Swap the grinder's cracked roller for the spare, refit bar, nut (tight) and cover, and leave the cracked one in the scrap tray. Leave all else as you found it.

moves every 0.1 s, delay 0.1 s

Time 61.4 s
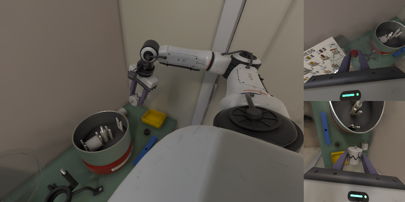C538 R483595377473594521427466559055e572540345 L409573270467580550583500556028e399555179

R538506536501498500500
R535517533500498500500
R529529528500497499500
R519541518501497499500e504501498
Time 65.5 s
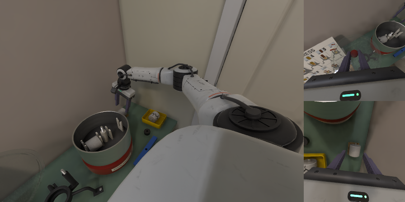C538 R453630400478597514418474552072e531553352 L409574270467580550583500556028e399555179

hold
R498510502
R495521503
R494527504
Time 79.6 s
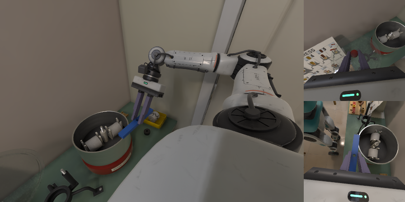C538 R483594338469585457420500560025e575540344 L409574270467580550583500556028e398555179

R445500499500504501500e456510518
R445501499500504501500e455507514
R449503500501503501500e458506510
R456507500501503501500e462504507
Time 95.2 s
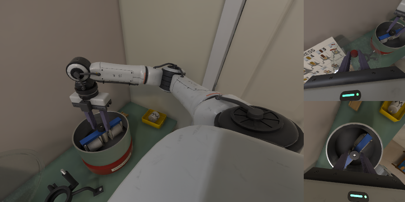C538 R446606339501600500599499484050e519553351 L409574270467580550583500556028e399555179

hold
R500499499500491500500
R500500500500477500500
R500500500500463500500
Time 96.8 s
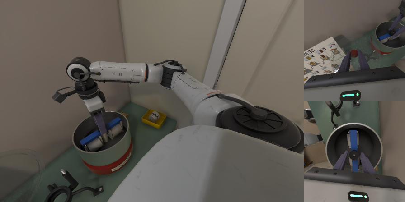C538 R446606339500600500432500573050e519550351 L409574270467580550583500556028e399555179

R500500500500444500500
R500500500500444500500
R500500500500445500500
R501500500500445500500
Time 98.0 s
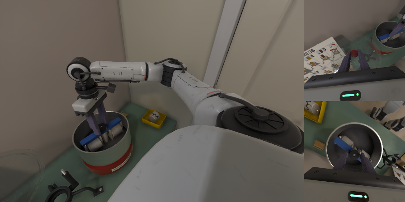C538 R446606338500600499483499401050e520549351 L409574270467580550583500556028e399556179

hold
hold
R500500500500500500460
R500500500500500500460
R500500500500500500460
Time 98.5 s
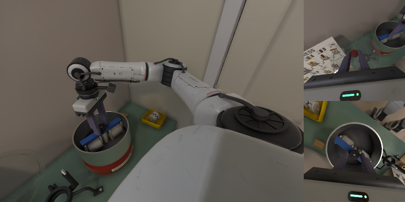C538 R446606339500600499484499401050e520548351 L409574270467580550583500556028e399556178

R500500500500500500462
hold
hold
R500500500500508500500
R500500500500522500500
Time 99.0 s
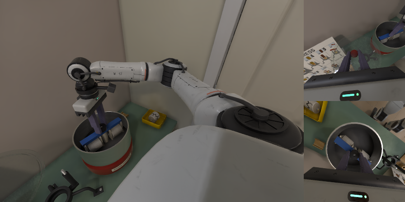C538 R446606339500600499484499401037e520548351 L409574270467580550583500556028e399556178

R500500500500537500500
R500500500500548500500
R500500500500553500500
R500500500500555500500
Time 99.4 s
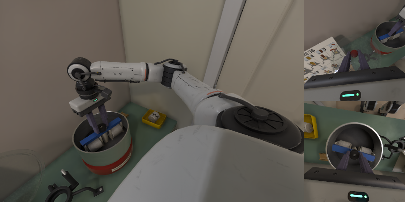C538 R446606339500600499438499421037e520549351 L409574270467580550583500556028e399556178

R499500500500555500500
R499500500500555500500
R499500500500556500500e499499500
R499500500500556500500
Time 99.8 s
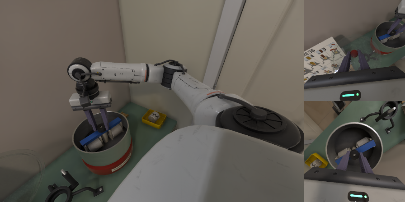C538 R446607339500600500400500492037e520550351 L409574270467580550583500556028e398556178

R499500500500555500500
R499500500500555500500
R499500500500556500500
R499500500500556500500
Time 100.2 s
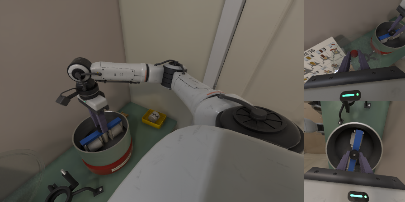C538 R446606339500600500427500569037e520550351 L409574270467580550583500556028e398555179

R499500500500555500500
R499500500500555500500
R499500500500556500500e499499500
R499500500500556500500
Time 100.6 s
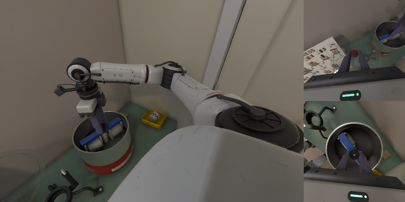C538 R447606339500600501502499600037e519551351 L409574270467580550583500556028e399555179

R499500500500555500500
R499500500500555501500
R499500500500556501500
R499500501500556500500
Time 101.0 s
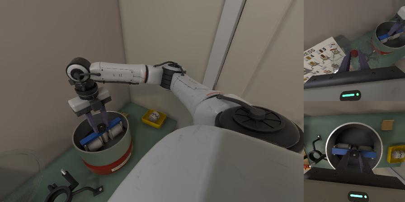C538 R447606338500600501576499565037e519551351 L409574270467580550583500556028e399555179

R499500501500551500500
R499500501500543501500
R499500501500530501500
R499500501500514500500
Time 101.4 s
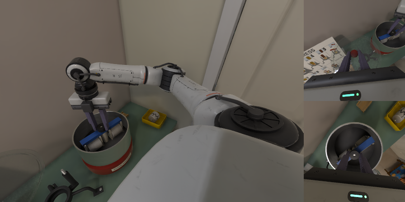C538 R446606338501600500600499496037e519553351 L409574270467580550583500556028e399555179

hold
R499500501500500501500
hold
hold
R499500501500499501513
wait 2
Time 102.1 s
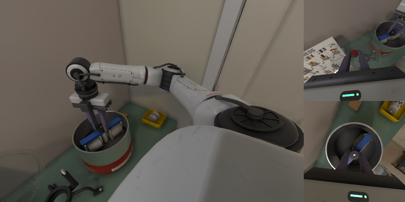C538 R446606338501600500599499484037e519553351 L409574270467580550583500556028e399555179

hold
hold
R500500500500500500500
R501500499500492500500
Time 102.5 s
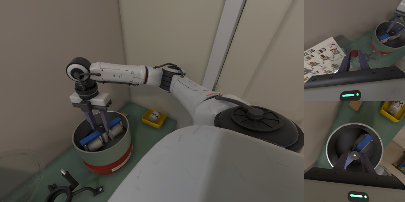C538 R446606339500600500599500484050e519553351 L409574270467580550583500556028e399555179

R500500500500477500500
R500500500500463500500
R500500500500453500500
R500500500500447500500
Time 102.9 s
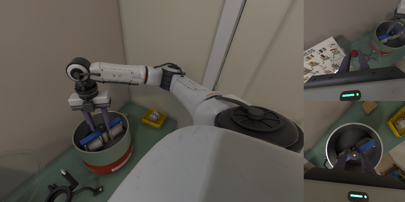C538 R446606339501600500597499524050e519552351 L409574270467580550583500556028e399555179

R500500500500445500500
R500500500500444500500
R500500500500444500500
R500500500500445500500e501495501
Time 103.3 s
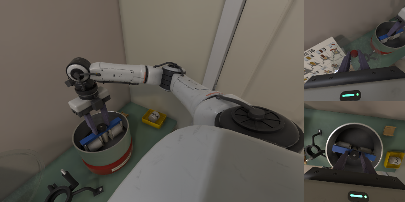C538 R446606339500600500547499588050e519552351 L409574270467580550583500556028e399555179

R500500500500445500500
R500500500500445500500
R500500500500445500500
R500500500500445500500
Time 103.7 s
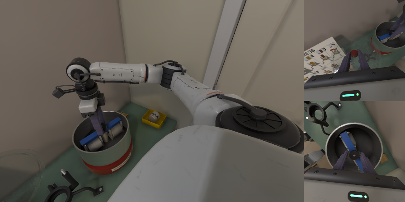C538 R446606339500600501467500594050e519550351 L409574270467580550583500556028e399555179

R500500500500444500500
R500500500500444500500
R500499500500445500500
R500500500500445500500
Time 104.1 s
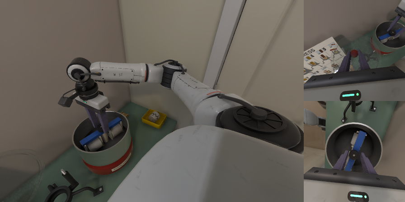C538 R446606339500600500408500539050e520550351 L409574270467580550583500556028e399555179

R500500500500445500500
R501500500500445500500
R501500500500445500500
R500500500500444500500
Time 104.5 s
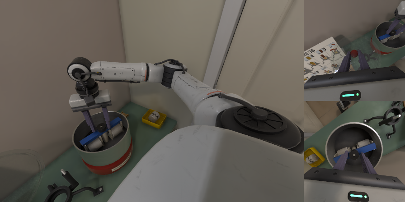C538 R446606339499600500409499458050e520549351 L409574270467580550583500556028e399555179

R499500500500444500500
R500500499500449500500
R500500500501457500500
R500500500501471500500e499496500
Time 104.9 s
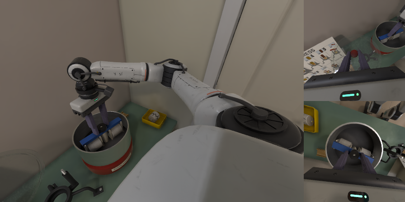C538 R446606338500600499466499406050e520549351 L409574270467580550583500556028e399555179

R500500500500487500500
hold
hold
R500500500500500500500
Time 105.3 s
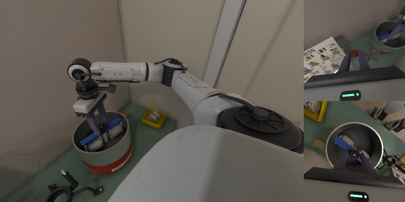C538 R446607339500600499484499401050e520548351 L409575270467580550583500556028e399556178

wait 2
R500500500500500500460
R500500500500500500460
R500500500500500500460
R500500500500500500460
R500500500500500500490
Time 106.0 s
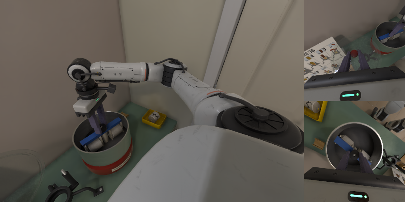C538 R446607339500600500484499401038e520548351 L409574270467580550583500556028e399556178

R500500500500500500490
R500500500500508500490
R500500500500523500500
R500500500500537500500
R500500500500547500500
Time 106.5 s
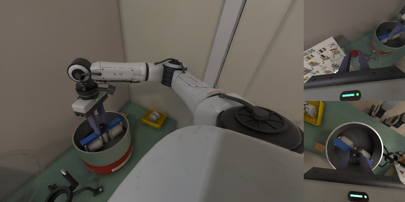C538 R446607339500600500469500405037e520549351 L409574270467580550583500556028e399556178

R500500500500553500500
R500500499500555500500
R500500499500556500500
R500500499499556500500
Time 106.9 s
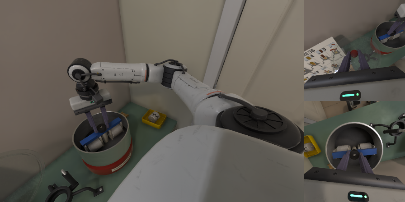C538 R446607339500600500412500453037e520550351 L409574270467580550583500556028e399556178

R499500499499555500500e499500500
R499500499499555500500
R499500499499555500500
R499500499500555500500
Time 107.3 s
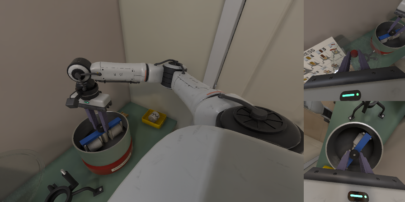C538 R446606339500600500406500534037e520549351 L409574270467580550583500556028e398555179

R499500499500556501500
R498500499500556501500
R498500500500555501500
R498500500500555501500e499499500
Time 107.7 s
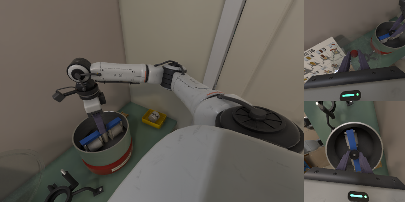C538 R447607339500600501462500592037e519551351 L409574270467580550583500556028e398555179

R498500500500556501500
R498500500500556501500
R498500500500555501500
R498500501500555501500
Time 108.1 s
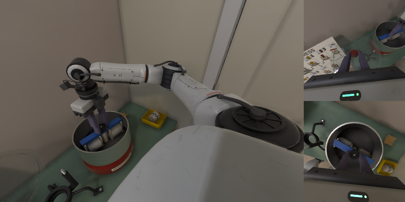C538 R447606338501600500543499590037e519551351 L409574270467580550583500556028e398555179

R498500501500556501500
R498500501500556501500
R499500501500551501500
R499500501500543500500
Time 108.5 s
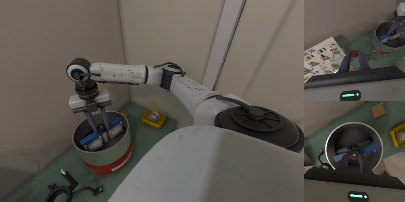C538 R447607338501600500596499529037e519552351 L409574270467580550583500556028e398555179

R499500501500530500500
R499500501500514500500
hold
hold
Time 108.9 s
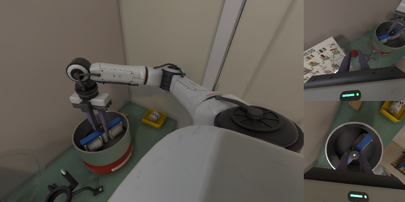C538 R446607338501600500599499484037e519553351 L409574270467580550583500556028e398555179

R499500501500500500513
hold
hold
hold
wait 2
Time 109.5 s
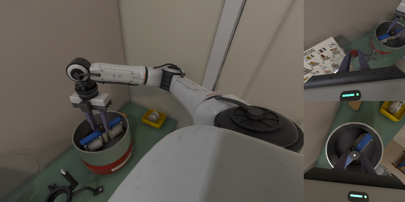C538 R446607338501600500599499484050e519553351 L409574270467580550583500556028e399555179

R501500500500497500500
R501500500500485500500
R500500500500470500500
R500500500501457500500
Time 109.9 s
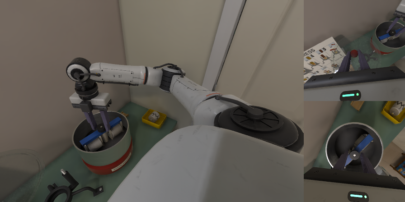C538 R446607339501600500600499493050e519553351 L409574270467580550583500556028e399555179

R500500500500449501500e501495501
R500500500500446500500
R500499501500445500500
R500500500500444500500
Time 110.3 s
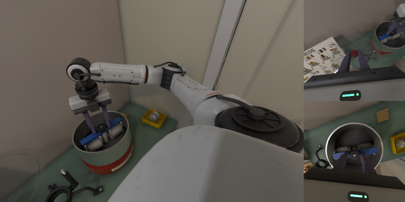C538 R446607339500600500579499561050e519551351 L409574270467580550583500556028e399555179

R500500500500445500500
R500500500500445500500
R500500500500445500500
R500500500500445500500
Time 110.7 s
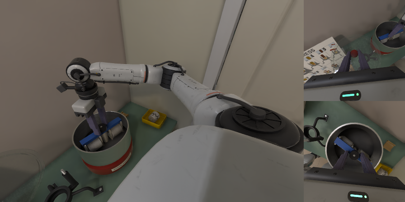C538 R446607339500600501508499600050e519551351 L409574270467580550583500556028e399555179

R500500500500444500500
R500500500500444500500
R500500500500445500500
R500500500500445500500
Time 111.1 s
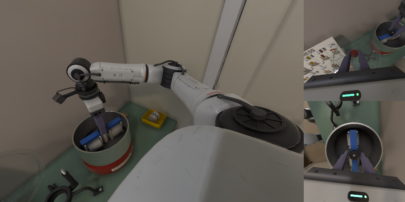C538 R446607339500600500431500573050e519550351 L409574270467580550583500556028e399555179

R500500500500445500500
R500500500500445500500
R501500500500445500500
R501500500500444500500e502495501
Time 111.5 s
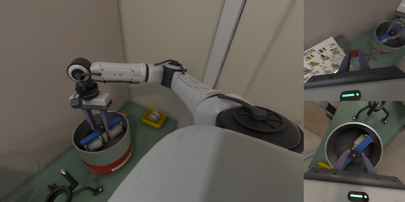C538 R446607339499600500400499498050e520550351 L409574270467580550583500556028e399555179

R500500500500444500500
R499499500500445500500
R500500499500446500500
R500500500501453500500
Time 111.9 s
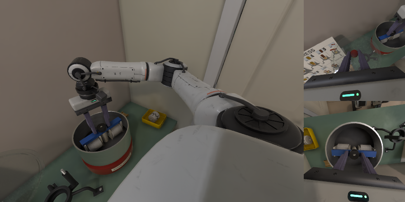C538 R446606339500600499434499425050e520548352 L409574270467580550583500556028e399555179

R500500500501463500500
R500500500500478500500
hold
hold
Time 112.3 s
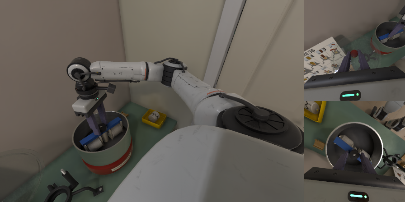C538 R446606338500600500484500401050e520548351 L409574270467580550583500556028e399555179

hold
R500500500500500500460
R500500500500500500460
R500500500500500500460
hold
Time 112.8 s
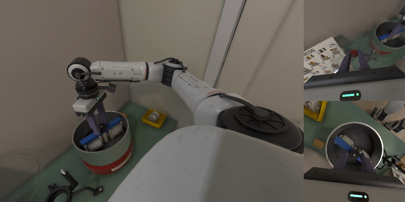C538 R446606339500600499484499401040e520548351 L409574270467580550583500556028e399555179

R500500500500500500490
R500500500500500500490
R500500500500509500490
R500500500500523500500
R500500500500537500500
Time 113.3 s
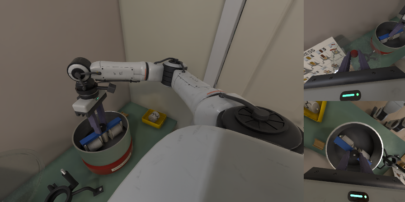C538 R446606339500600499479499402037e520548351 L409574270467580550583500556028e399555179

R500500500500547500500
R500500499500553500500
R500500499500555500500
R500500499500555500500
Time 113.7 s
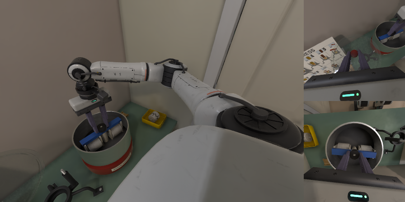C538 R446606339499600500423500436037e520549351 L409574270467580550583500556028e399555179

R500500499499555500500e499498500
R499500499499555500500
R499500499499555500500
R499500499499555500500
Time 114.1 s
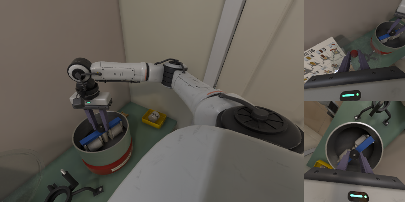C538 R446607339500600500401500513037e520549351 L409574270467580550583500556028e398555179

R499500499499556500500
R498500499499556500500
R498500499499555501500
R498500499499555501500
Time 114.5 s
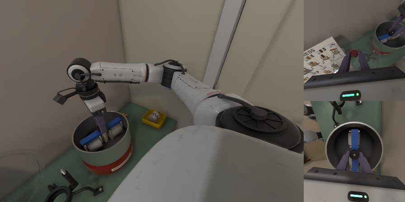C538 R447607339500600501443500582037e520550351 L409574270467580550583500556028e398555179

R498500500500555501500
R498500500500555501500
R498500500500556501500
R498500500500556501500
